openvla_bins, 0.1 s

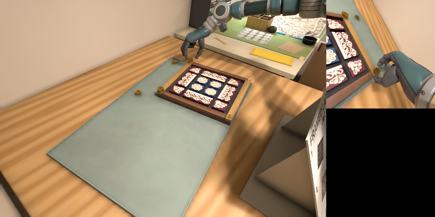R 136 -250 977, -6 75 66, -100 -3 -7, 33, tips 15 23 124, 24 71 126, 6 70 125, -10 40 66, -21 39 59. Base. Camera 522, 3 -75 -66

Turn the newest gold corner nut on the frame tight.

128 128 129 129 104 108 88 128 128 128 128 128 128 128 128 128 128 128 128 128 128 128 128 128 128
